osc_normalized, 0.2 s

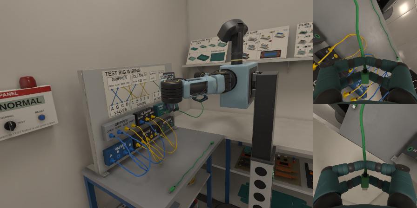R 370 -201 259, 0 -1 -100, 84 54 0, 0, tips 19 -5 107, 19 5 106, -19 13 107, -19 -12 107. L 369 240 294, 0 -1 -100, -84 54 0, 0, tips 19 5 107, 19 -6 106, -19 -12 107, -19 13 107. Base. Camera -189 1090 602, 60 -76 -23, -79 -60 -8

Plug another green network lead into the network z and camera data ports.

[0.001, -0.022, -0.004, 0.000, 0.000, 0.000, 1.00, 0.000, 0.000, 0.000, 0.000, 0.000, 0.000, 0.000, 0.000, 0.000, 0.000, 0.000, 0.000, 0.001, -0.023, 0.004, 0.000, 0.000, 0.000, 0.99, 0.000, 0.000, 0.000, 0.000, 0.000, 0.000, 0.000, 0.000, 0.000, 0.000, 0.000, 0.000, 0.000, 0.000, 0.000]
